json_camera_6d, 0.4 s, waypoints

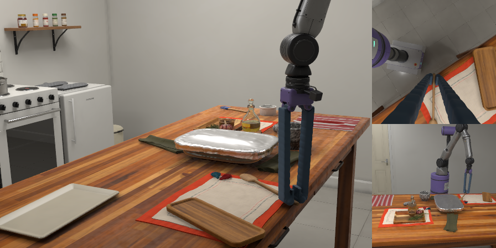R 306 201 1343, 1 98 22, -94 8 -32, 11. Camera 532, -2 -97 -22
{"arm": {"position": [0.306, 0.201, 1.343], "rotation": [0.332, 0.204, -0.921, -0.943, 0.085, -0.321], "gripper": 0.011}}

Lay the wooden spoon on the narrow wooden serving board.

{"arm": {"position": [0.334, 0.199, 1.355], "rotation": [0.396, 0.197, -0.897, -0.918, 0.106, -0.383], "gripper": 0.011}}
